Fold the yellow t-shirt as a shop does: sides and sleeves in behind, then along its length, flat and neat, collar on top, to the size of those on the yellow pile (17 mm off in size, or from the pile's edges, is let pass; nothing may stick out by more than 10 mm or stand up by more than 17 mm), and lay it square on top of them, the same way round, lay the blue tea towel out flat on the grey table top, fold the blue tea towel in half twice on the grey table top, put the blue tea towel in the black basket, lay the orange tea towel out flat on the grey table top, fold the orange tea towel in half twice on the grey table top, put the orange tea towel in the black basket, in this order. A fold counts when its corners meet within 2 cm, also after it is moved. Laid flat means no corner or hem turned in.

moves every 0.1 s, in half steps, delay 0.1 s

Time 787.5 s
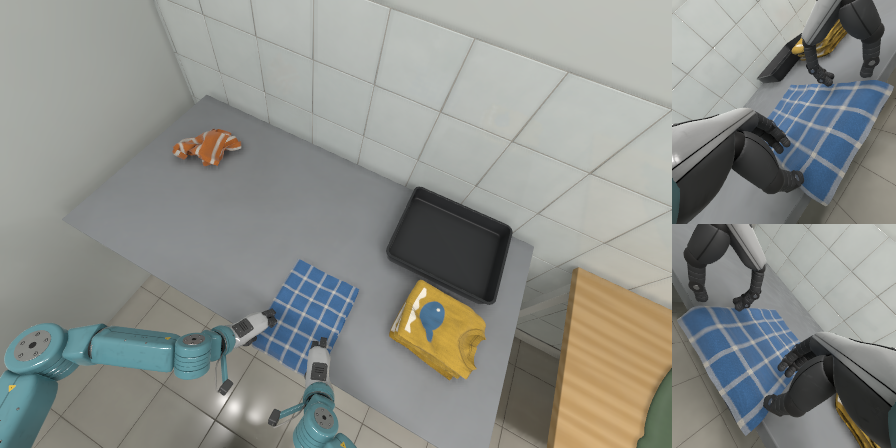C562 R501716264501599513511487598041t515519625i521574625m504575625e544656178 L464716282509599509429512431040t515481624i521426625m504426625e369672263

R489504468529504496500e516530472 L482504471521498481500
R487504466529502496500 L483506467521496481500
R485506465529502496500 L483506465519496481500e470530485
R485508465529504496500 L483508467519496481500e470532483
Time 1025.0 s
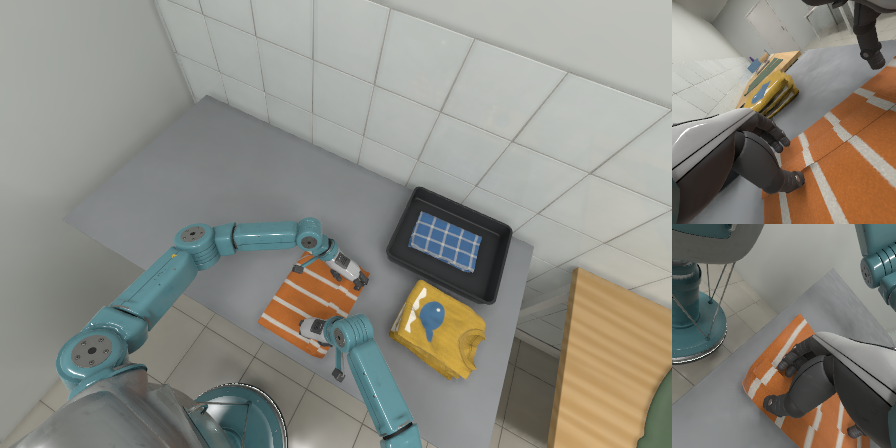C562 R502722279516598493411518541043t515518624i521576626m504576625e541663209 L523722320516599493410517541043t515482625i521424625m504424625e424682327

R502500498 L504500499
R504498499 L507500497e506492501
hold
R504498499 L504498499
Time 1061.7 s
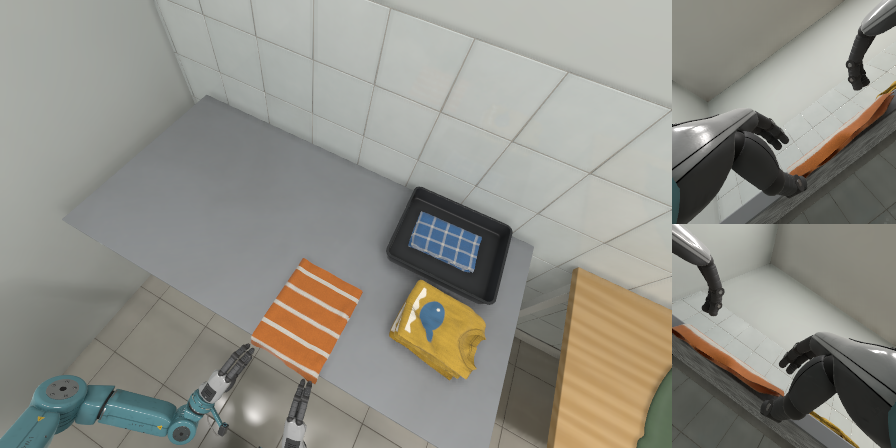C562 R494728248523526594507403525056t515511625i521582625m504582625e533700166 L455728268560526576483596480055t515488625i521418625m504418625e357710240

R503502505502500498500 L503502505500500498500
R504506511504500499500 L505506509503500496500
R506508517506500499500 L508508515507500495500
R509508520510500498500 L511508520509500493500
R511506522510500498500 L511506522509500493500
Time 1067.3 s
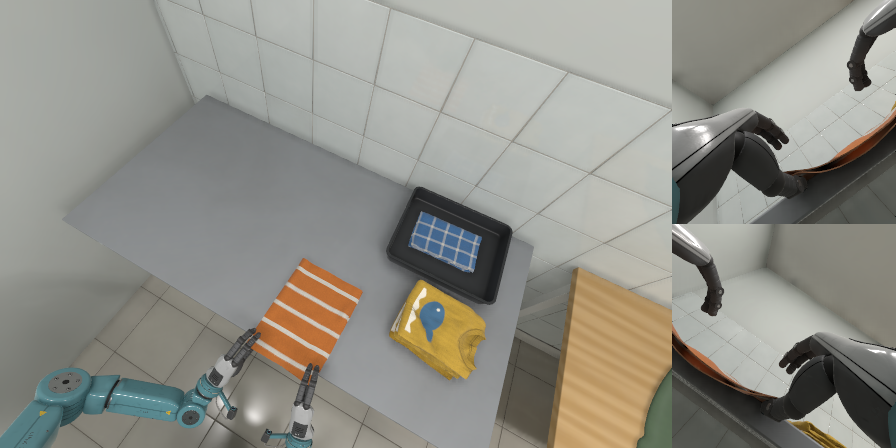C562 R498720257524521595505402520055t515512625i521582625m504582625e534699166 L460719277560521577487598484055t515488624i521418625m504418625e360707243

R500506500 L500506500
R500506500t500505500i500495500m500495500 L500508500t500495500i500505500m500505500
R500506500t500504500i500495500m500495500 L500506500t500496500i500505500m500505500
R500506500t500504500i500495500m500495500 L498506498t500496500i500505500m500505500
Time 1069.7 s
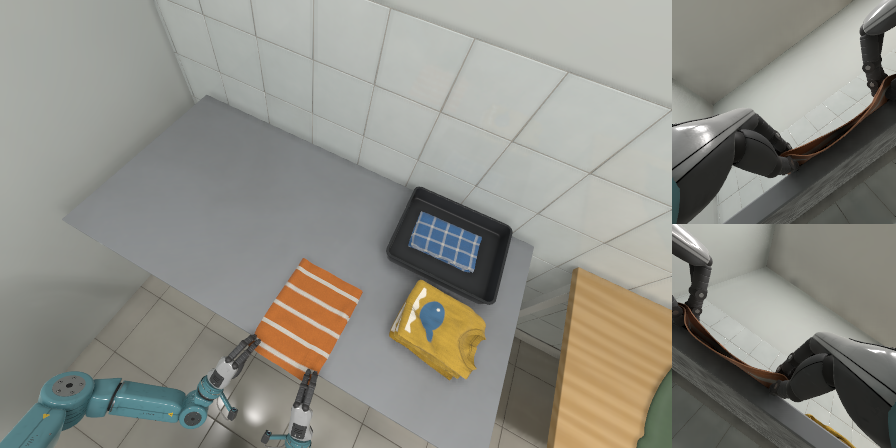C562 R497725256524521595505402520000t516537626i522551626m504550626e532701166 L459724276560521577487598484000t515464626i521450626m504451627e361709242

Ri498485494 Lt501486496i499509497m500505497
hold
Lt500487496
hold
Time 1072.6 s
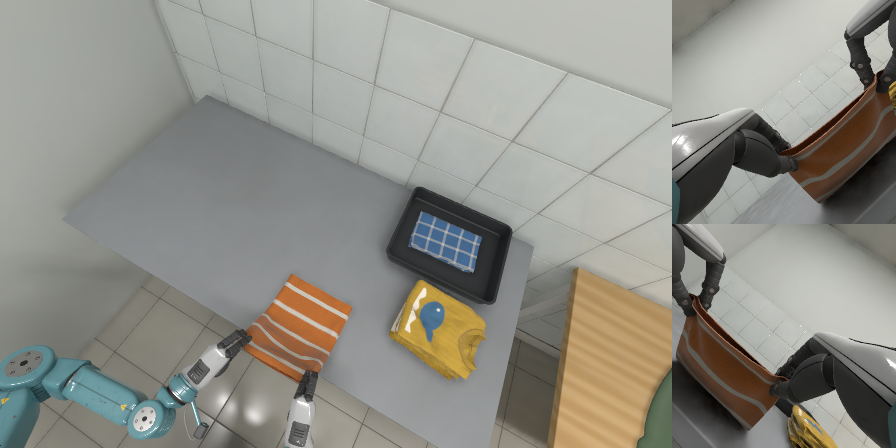C562 R497697254517564575515423562000t515536626i521549625m504549626e547677164 L458696274549564559459577450000t515462626i520449626m504452626e353689254

R498456498486500502500 L499456496488500510500
R499458496485500504500e505454507 L501456496488500510500t501480492
R499456496485500504500 L501456496488500510500m500507497
R498456498485500504500 L498456498488500510500
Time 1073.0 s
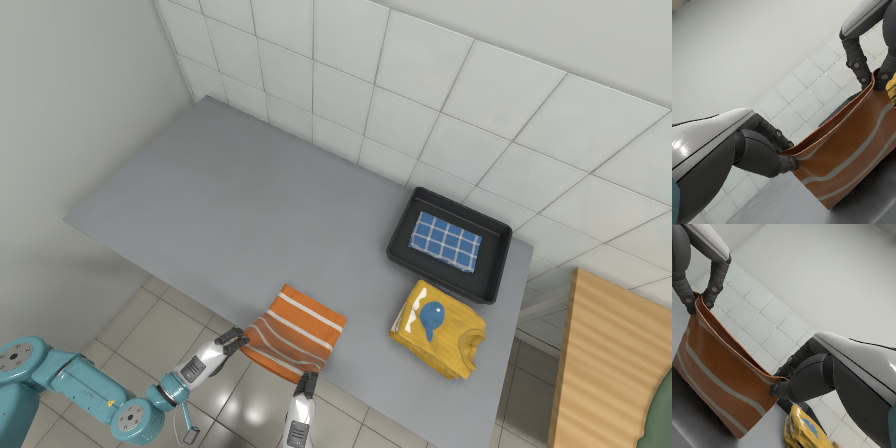C562 R496689253516571569516430569000t515536626i521549625m504549626e548668165 L457688273545571554455570445000t517462625i526451625m504452626e355681258

R498458498485500504500 L498458498487500508500t500479493
R498458498485500504500 L498458498489500508500m501505497
R498456498485500504500 L499458496488500510500t500479492e514456512
R498456498485500504500 L499456496488500510500i493513494m501505496
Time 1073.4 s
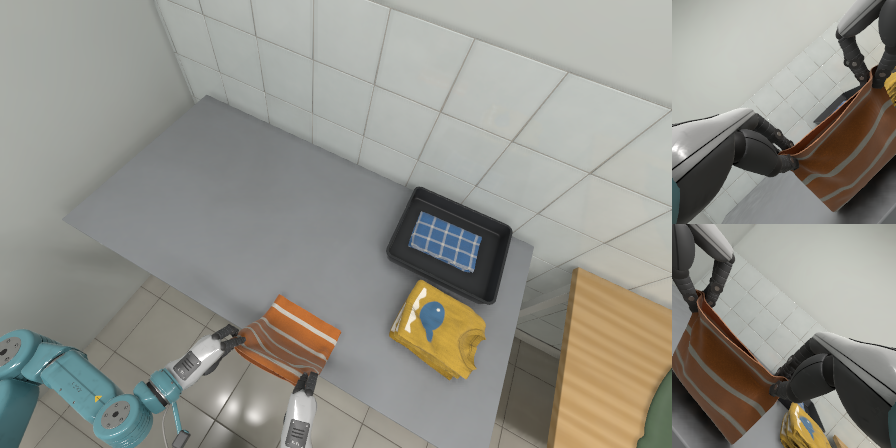C562 R496679252513579559518439577000t515536626i521549625m504549626e548660167 L457678272539580547449561439000t517461625i526451625m504454626e358674260

R499456496486500502500 L498456498489500508500t500479491m501506496
R499458496486500502500 L498458498489498508500t501479491
R498458498485502504500t501514496e493458507 L498458498488498510500t502479492i498516493
R498458498485502504500t501515495e493456505 L499458496488500510500i499517493
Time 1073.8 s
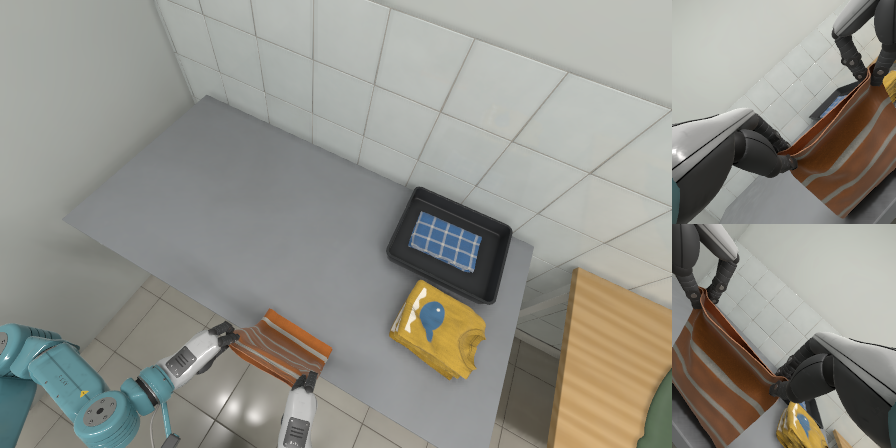C562 R495670251512586550519448583000t515536626i521549625m504549626e548652168 L456669271533586540446551433000t515460625i520449626m504454625e362665262

R499460496485500504500t501514496 L499458496489502508500
R499462496488500502500t501516495i499492497 L498462498491500507500
R500466498490500502500t501514496i499493498 L498468498491500507500
R500472500492500503500 L498472498493500507500
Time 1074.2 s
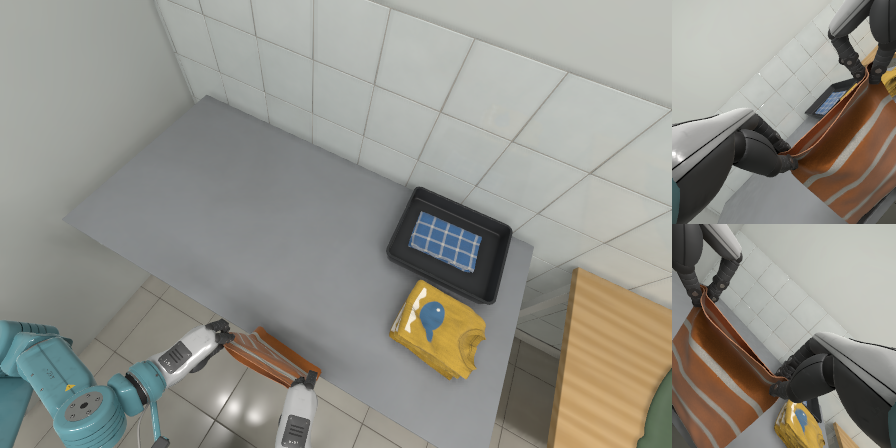C562 R495662250510590542521456587000t515536626i521549625m504549625e546644169 L456662270528590533443543430000t516461625i520449626m504454625e366658263

R500480498492500501500 L498478498495500505500
R498484498494500501500 L500484500495500503500
R498490500 L500490500
R500494500
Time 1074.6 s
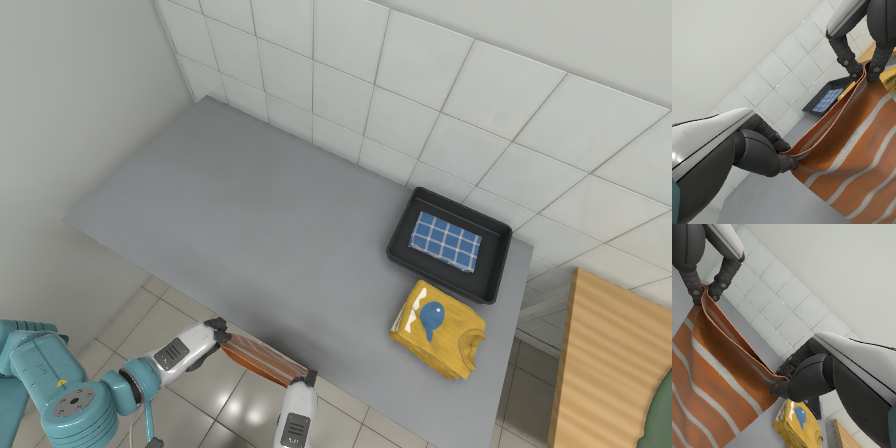C562 R494657250508593537522462590000t515537625i521551626m504549626e545640170 L456657270524593529441537428000t516461625i520449626m504454625e368654263

L500498500
hold
hold
hold
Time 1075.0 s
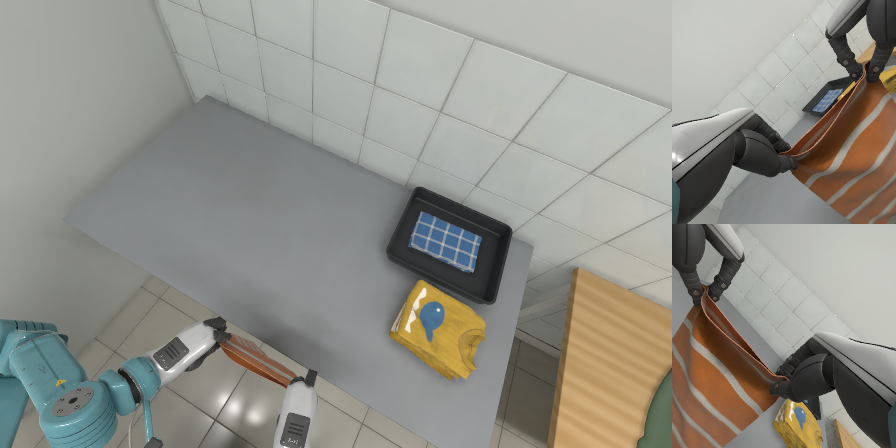C562 R495657250508593537522462590000t515537625i521551626m504549626e545640170 L456657270524593529441537428000t516461625i520449626m504454625e368653263

hold
hold
hold
hold
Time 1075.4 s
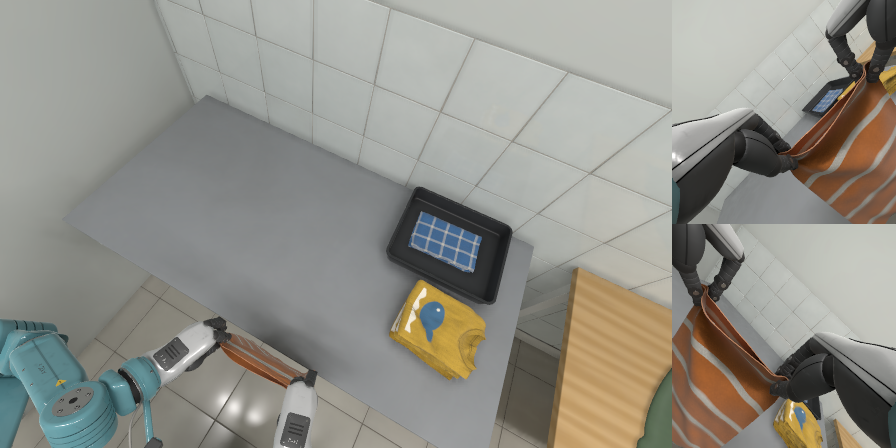C562 R495657250509593537522462590000t515537625i521551626m504549626e545640170 L456657270524593529441538428000t516461625i520449626m504454625e368653263

hold
hold
hold
hold
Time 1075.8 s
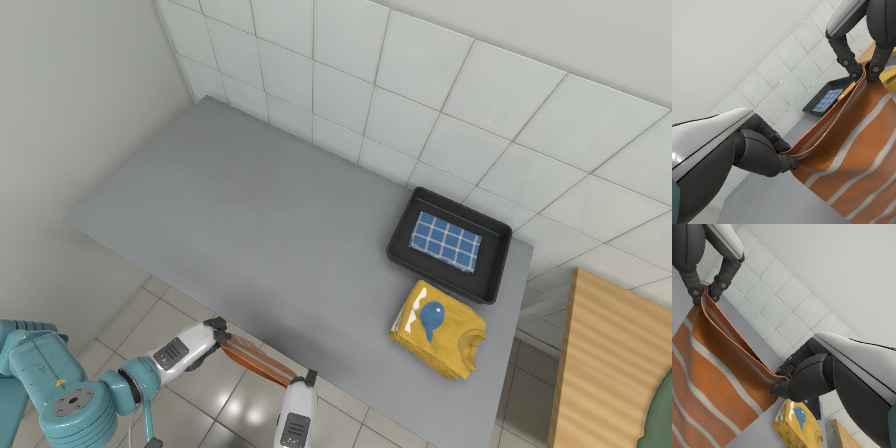C562 R495657250508593537522462590000t515537625i521551626m504549626e545640170 L456657270524593529441538428000t516461625i520449626m504454625e368653263

hold
hold
hold
hold
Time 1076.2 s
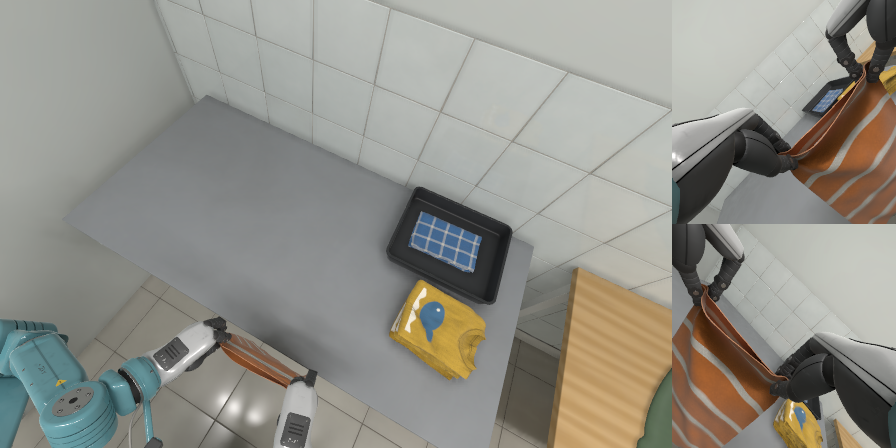C562 R495657250508593537522462590000t515537625i521551626m504549626e545640170 L456657270524593529441538428000t516461625i520449626m504454625e368653263

hold
hold
hold
hold
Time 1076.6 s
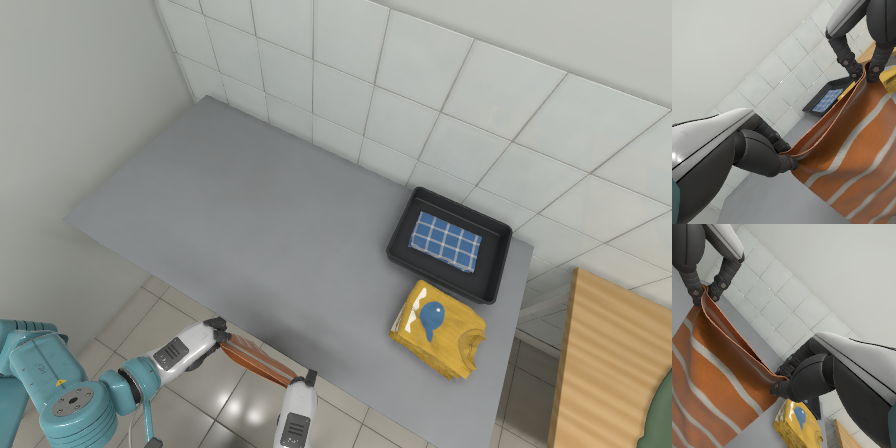C562 R495657250508593537522462590000t515537625i521551626m504549626e545640170 L456657270524593529441538428000t516461625i520449626m504454625e368653263

hold
hold
hold
hold
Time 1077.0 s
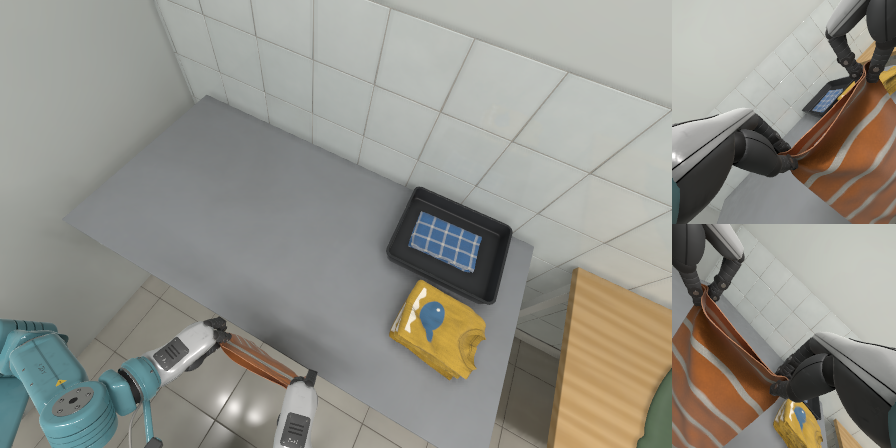C562 R495657250508593537522462590000t515537625i521551626m504549626e545640170 L456657270524593529441538428000t516461625i520449626m504454625e368653263

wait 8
R500502500 L500502500
R500506500 L500506500
R500510500 L498510500
R500514500 L498514500
R500516498 L500518500e494502499
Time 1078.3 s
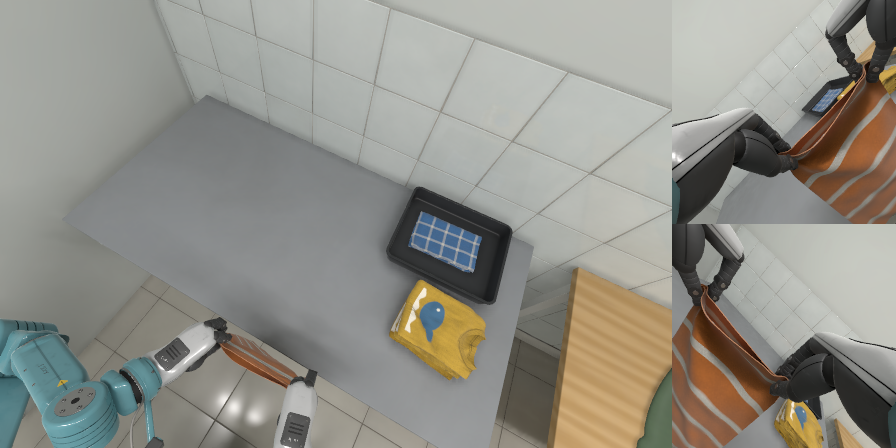C562 R494658250508593537522462590000t515537625i521551626m504549626e545640170 L455658269524593529441538428000t516461625i520449626m504454625e368654263

R500520498 L500520500
R500522498 L500522500
R500524500498500500500 L498526500
R500524500 L498524500
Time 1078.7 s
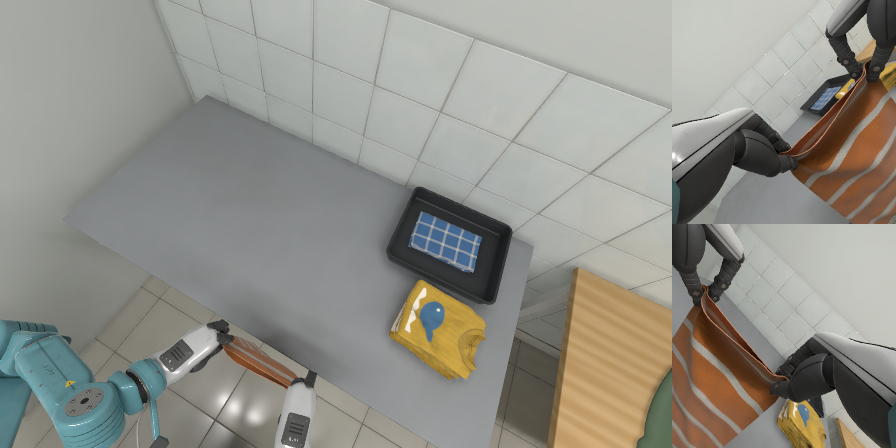C562 R494662249509593537522462590000t515537625i521551626m504549626e545643170 L455662269524593529441538428000t516461625i520449626m504454625e367656263

R502520502 L500518502500500502500
R503514505 L503514507
R508510513 L508510513
R511508522t501515495i499490496e502504500 L511508524
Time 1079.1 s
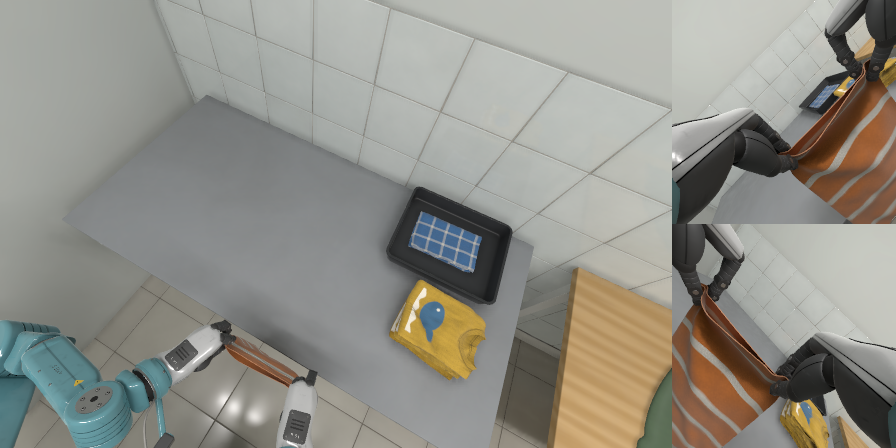C562 R495667250509593536522463590000t515537625i521551626m504549626e546645170 L456667270523593529441537428000t516461625i520449626m504454625e366658263

R516506531t501517495i499489496m500495498e497500504 L513508532
R519504537t502519493i499488495m500494497 L517506537
R520506539t502520493i499486495 L518504539
R520508539t502522492i498485494m501493497 L518506539
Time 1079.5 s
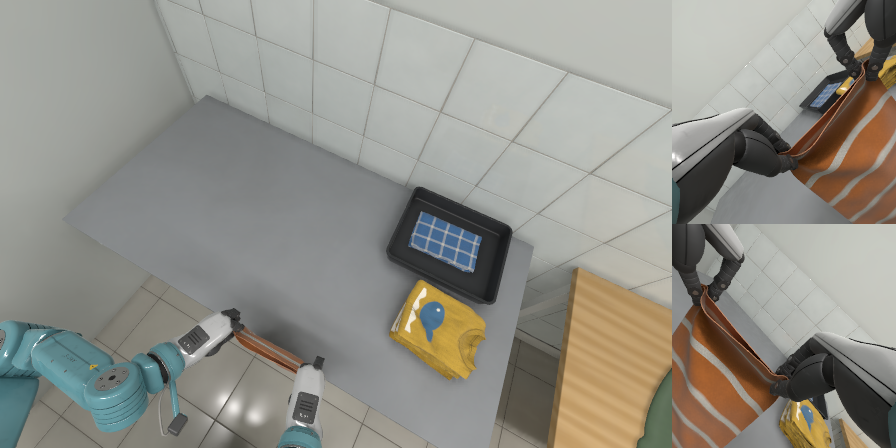C562 R498668257509593536522463590000t516538625i522551626m504549626e545646171 L459668277523593529441537428000t516461625i520449626m504454625e367659263

R517508535t501523491m501493496 L517508535
R516510529 L514510530
R514512526502498498500i498485493 L512512528502498498500
R512514526m501494497 L512516526
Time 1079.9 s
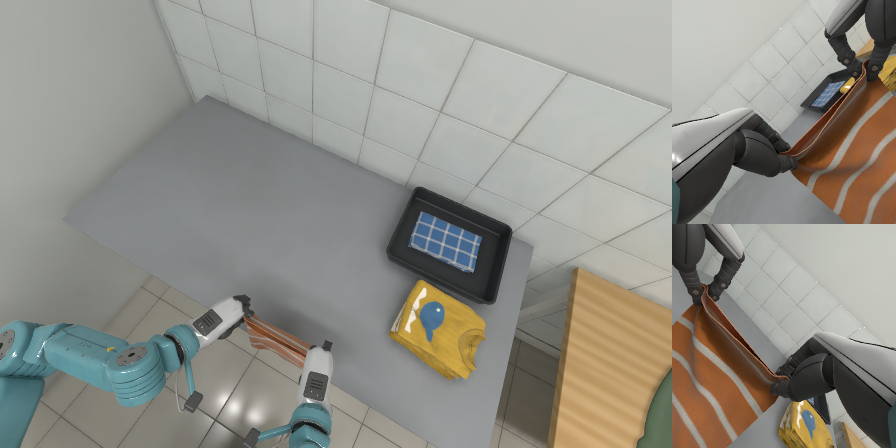C562 R502670264509593536521463590000t515538625i521550626m504547625e544648173 L463670284523593529441537428000t516461625i520449626m504454625e369661263

R513518524502500498500 L511518524502500498500
R513520522 L511520524
R513522522502500500500 L511522524
R513524522502500500500e497508506 L511522524502500498500
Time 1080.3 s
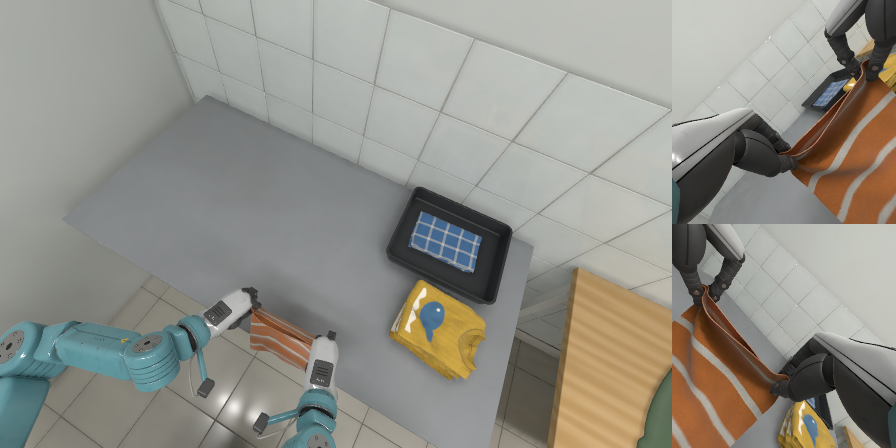C562 R504674270509592537521462590000t515538625i517552626m504547625e544650175 L465674289524592530441538428000t516461625i520449626m504454625e370663263

R513522522 L511522524
R511520522502500498500 L509522522
R506514513 L506512515
R503506505502500500500 Le498496502
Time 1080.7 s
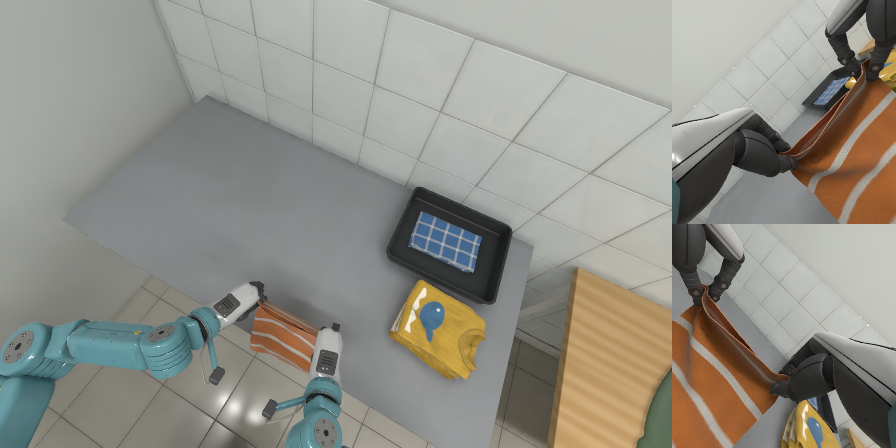C562 R506678274509592538521461590000t515538625i517552626m504547625e543653176 L467678294525592531442539429000t516461625i520449626m504454625e371666263

L500500500
Rt502518494i503487495m500496498
Rt501513496i503490497m500498499
R502500502 L500502502
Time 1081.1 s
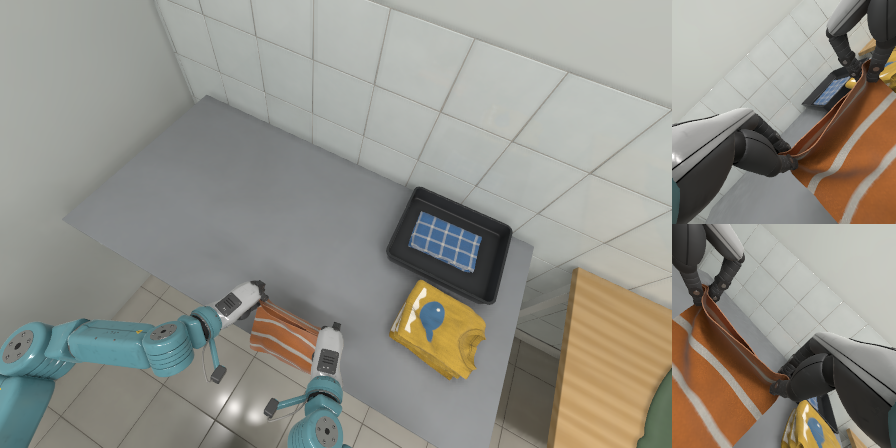C562 R507679275509592539521460589000t515538625i518552626m504547625e543654176 L468679294525592531442539429000t516461625i520449626m504454625e371666263

R504508511 L504510511500500498500
R509518520 L509518520502500498500
R513522522502500500500 L513522522
R511522522 L513520524
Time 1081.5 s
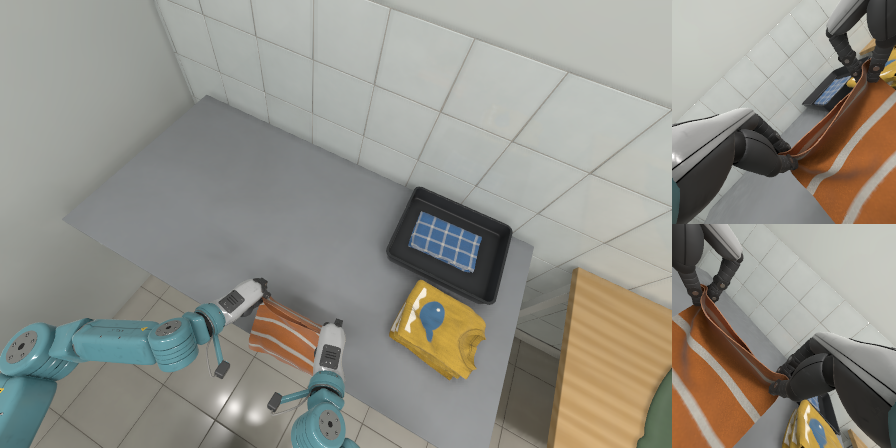C562 R508681277509592539521460589000t517537626i521551626m504547625e542655177 L469681297525592531442540429000t516461625i520449626m504454625e371667263

R511524522502500498500 L511522522500500498500
R511524524 L511524522502500498500
R511524524 L511524524502500498500
R513524522502500500500 L511522524
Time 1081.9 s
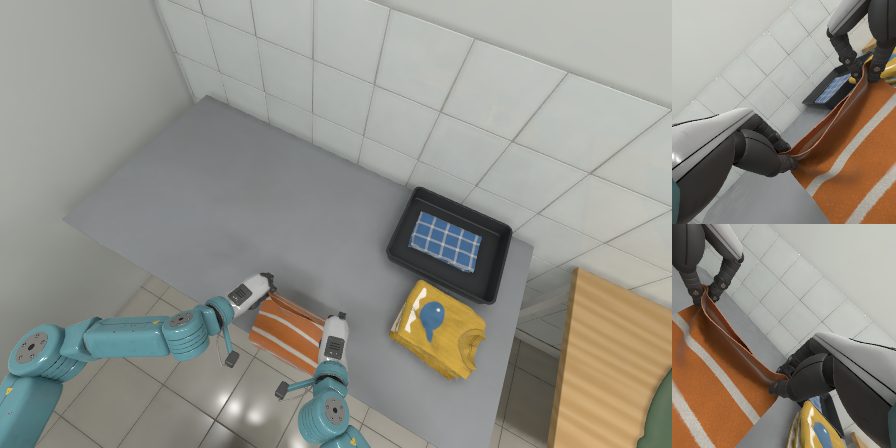C562 R511686282510591540520459589000t517537626i521551626m504547625e541658179 L472686302526591532442541430000t516461625i520449626m504454625e373670263

R511522522e493508509 L511522522502500498500
R511522524502500500500e493506507 L511522522
R513518524 L511520524
R513518524502500498500 L513518524500500498500
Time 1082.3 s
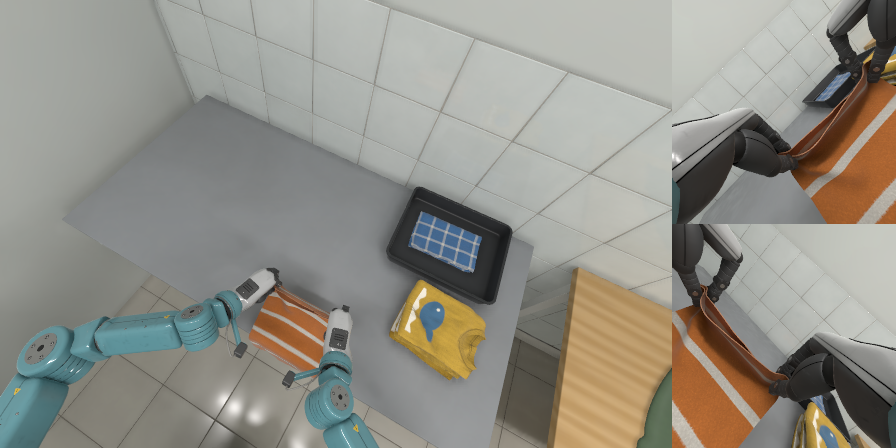C562 R513691287509591541520458588000t517537626i521551626m504547625e540660181 L474691307527591533443542430000t516461625i520449626m504454625e376672262

R513516524 L512516526502500498500
R513514524502500498500 L512512526
R512510526 L512510526502500498500
R512510526504500501500 L512510526
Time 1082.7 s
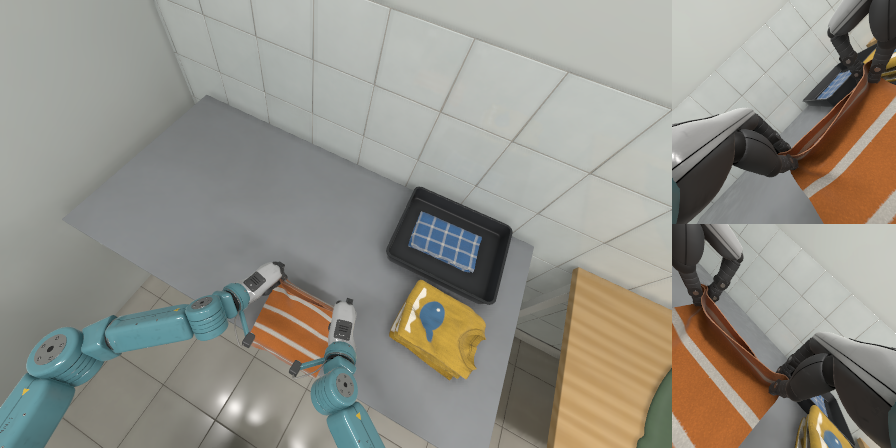C562 R516694293510590542520456588000t517537626i521551626m504547625e537662184 L477694313527590534443543430000t516461625i520449626m504454625e379673261

R514508526 L512510526502500498500e516496498
R514508526 L514508526
R512506526502500498500 L512504526502500498500
R511506524 L511504524
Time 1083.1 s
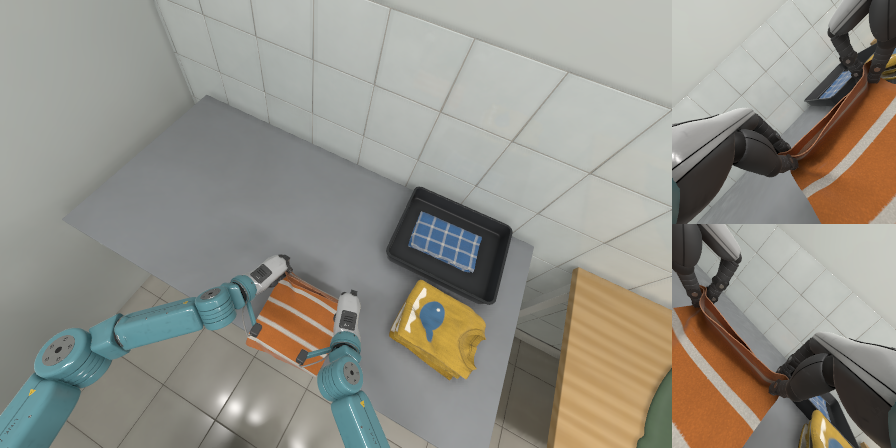C562 R519696298510589544520455587000t517537626i521551626m504547625e534663187 L480696318528589535443545431000t516461625i520449626m504454625e383673261

R511504520 L511504522502500498500
R510502518502502500500 L510502518
R508502515 L508502515
R506502513502500500500 L506500513
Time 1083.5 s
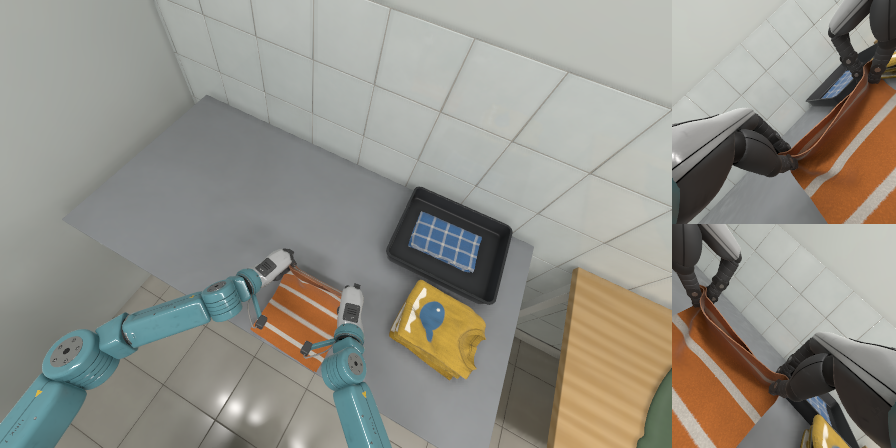C562 R521697303511589545520454586000t517537626i521551626m504547625e531664189 L482697323529589536444546431000t516461625i520449626m504454625e387672260

R504500511 L504500511500500498500
R503500507 L503500508
R503500505
L502500502
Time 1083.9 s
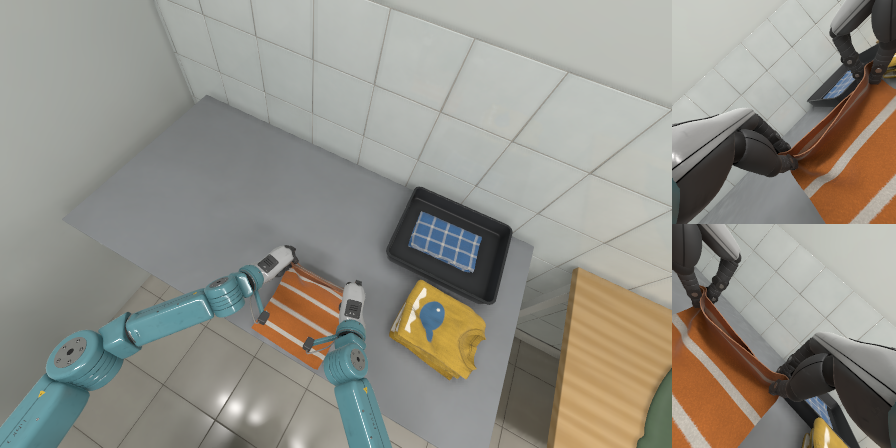C562 R522697305510589545520454586000t517537626i521551626m504547625e530664191 L483697325529589536444546431000t516461625i520449626m504454625e389672260

hold
hold
hold
R501500504 L501500504
R505500509 L505500509502500500500
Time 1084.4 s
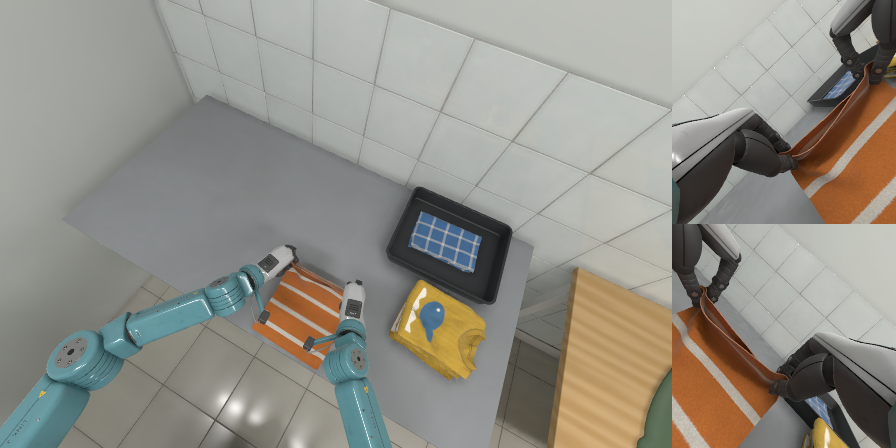C562 R522697305510589545520453586000t517537626i521551626m504547625e530664191 L483697325530589536444547431000t516461625i520449626m504454625e389672260

R504498513502500498500 L506500511
R504498511 L504500511
R503500507 L503498507
hold
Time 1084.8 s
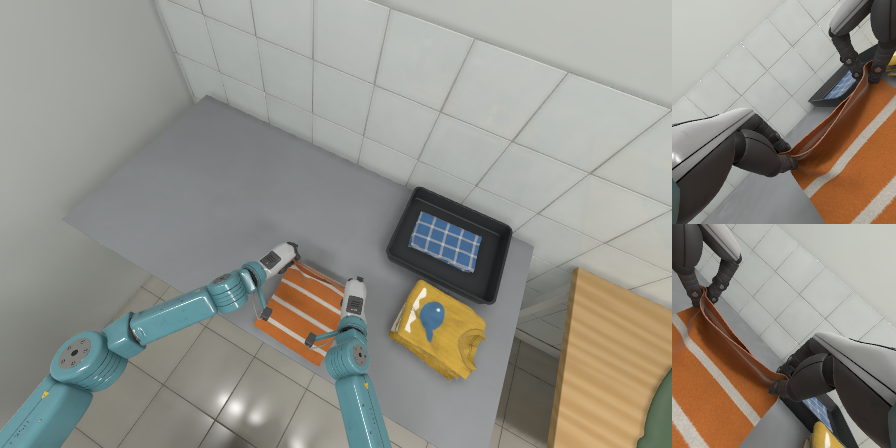C562 R523697307511588546520453586000t517537626i521551626m504547625e528664193 L484697327529588537444547432000t516461625i520449626m504454625e391671260

hold
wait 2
R498500498 L498502498
R497498495 L497502495
R495498491 L495500491500500498500
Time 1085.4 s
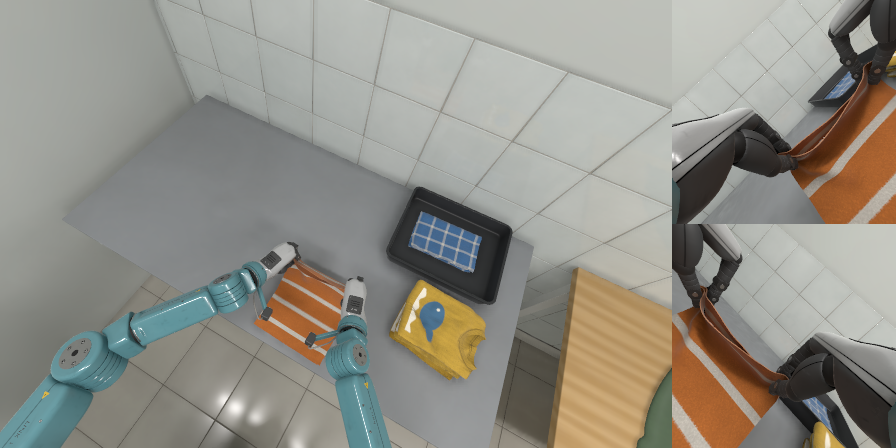C562 R523697307511588546520452586000t517537626i521551626m504547625e528664193 L484697327529588537444547432000t516461625i520449626m504454625e391671259

R494498485e514494490 L492498485
R489498478 L487498480
R486498474502500500500 L485498476502500498500
R484500471504500501500 L486500472503500496500
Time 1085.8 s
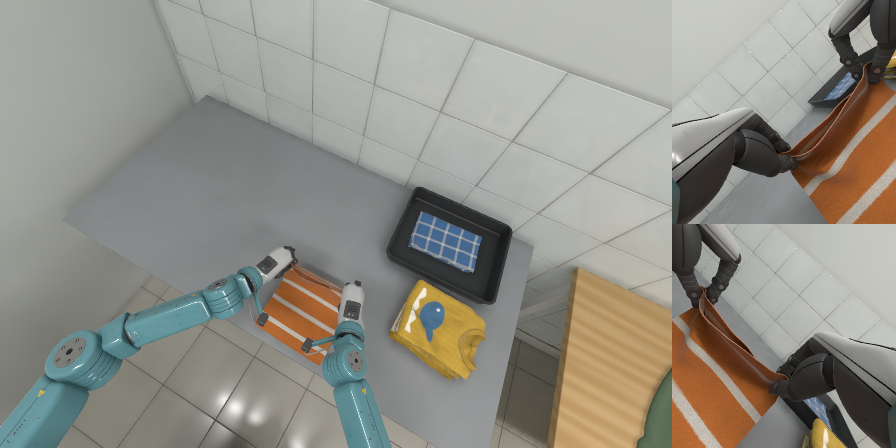C562 R521696304511588546520452586000t517537626i521551626m504547625e530664191 L482696324530588537445548432000t516461625i520449626m504454625e388673260

R484504471504500499500 L484504471503500496500
R486508472506500499500 L484508473505500497500e467514501
R486512472508500499500 L486512474507500495500
R486516474506500499500 L488516474507500495500
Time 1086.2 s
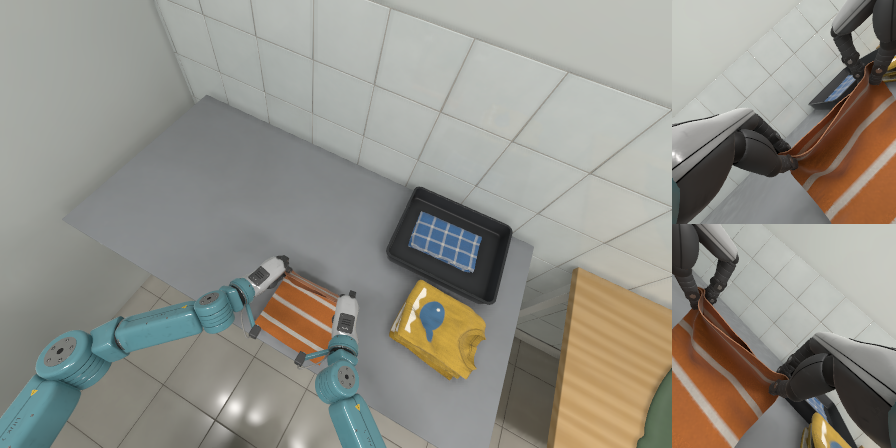C562 R518697298512586550520448583000t517537626i521551626m504547625e535667186 L479697318533586540446552434000t516461625i520449626m504454625e381676260

R485520476507500497500 L485520476505500495500
R485522476508500497500 L485522476505500495500
R488524474508500499500e509522481 L487524478507500495500
R487524476506500499500 L487524478507500495500
